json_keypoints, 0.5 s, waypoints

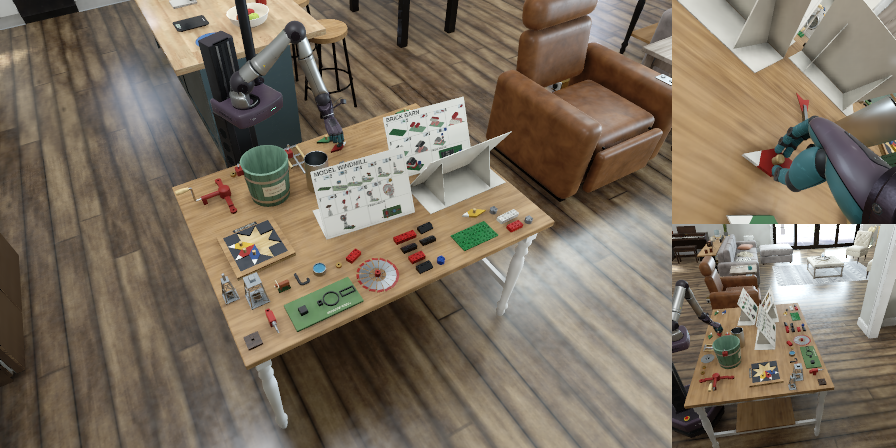R 413 274 36, 0 0 -100, 96 -29 0, 18, tips 15 30 125, 24 62 126, 6 64 126, -10 40 66, -22 39 59. Base. Camera 1902 -1094 1556, -52 46 -72, 70 71 -5
{"arm": {"points": [413.2, 274.9, 155.7, 395.5, 279.8, 35.6, 431.5, 268.8, 35.7], "thumb": [14.8, 29.9, 124.5], "index": [24.0, 61.6, 125.9], "middle": [6.1, 63.6, 125.5], "ring": [-9.7, 39.9, 65.9], "little": [-21.6, 39.3, 59.3]}, "base": [0.0, 0.0, 0.000]}

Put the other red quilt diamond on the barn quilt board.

{"arm": {"points": [413.3, 274.5, 146.9, 404.1, 276.9, 26.8, 423.3, 271.0, 26.9], "thumb": [14.9, 34.7, 124.7], "index": [23.3, 52.6, 125.3], "middle": [6.1, 52.7, 125.6], "ring": [-9.8, 39.8, 65.9], "little": [-21.4, 39.3, 58.9]}, "base": [0.0, -0.1, 0.000]}
